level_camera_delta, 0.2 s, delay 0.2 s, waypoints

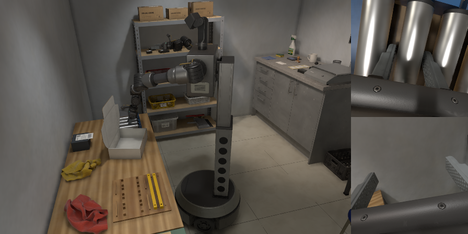R -201 430 2238, -99 7 16, 16 3 99, 110. L -406 925 1765, -36 93 -8, -23 -1 97, 43. Base. Camera 964, -2 45 90, 100 4 0

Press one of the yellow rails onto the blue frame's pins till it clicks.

R500500500 L501485500499500500500
